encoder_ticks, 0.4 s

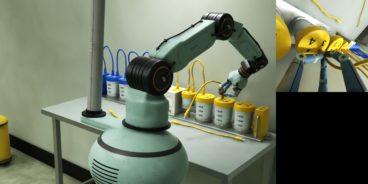R joints 7 58 62 44 66 -116, 650 82 165, 4 63 -78, 4 78 63, 7, tips 0 -4 140, 10 11 145, -9 12 145. Torso joints 315. Base. Camera -970 -802 676, 72 64 -27, 67 -75 0
2123,2708,2751,2550,2798,734,7,0,-4,140,10,11,145,-9,12,145,315,0,0,2048

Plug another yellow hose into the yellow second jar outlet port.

2117,2730,2736,2546,2791,738,43,0,19,122,-30,-17,100,31,-18,100,314,0,0,2048
